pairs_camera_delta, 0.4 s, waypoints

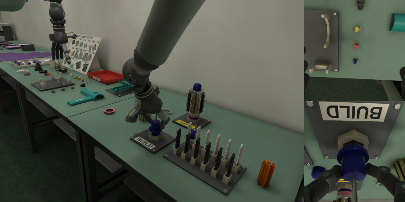R 15 78 706, 25 68 69, -80 -26 55, 27, tips 0 -24 144, 23 86 142, 0 21 146, -23 84 143. L -498 -237 1110, -4 93 38, 71 29 -64, 126, tips 0 76 145, 23 -74 147, 0 -74 147, -23 -74 147. Base. Camera 404, 4 -93 -38

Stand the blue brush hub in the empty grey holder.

R: position x=-1 y=+10 z=+4 rotation rx=+0.2 ry=-0.1 rz=+0.4 grip=-15 thumb thumb_x=+0 thumb_y=+11 thumb_z=-4 index index_x=+0 index_y=+0 index_z=+0 middle middle_x=+0 middle_y=-17 middle_z=-7 ring ring_x=+0 ring_y=+4 ring_z=-3 | L: position x=+0 y=+0 z=+1 rotation rx=+0.1 ry=+0.0 rz=+0.0 | base forward=+0 left=+0 turn_left=+0.0
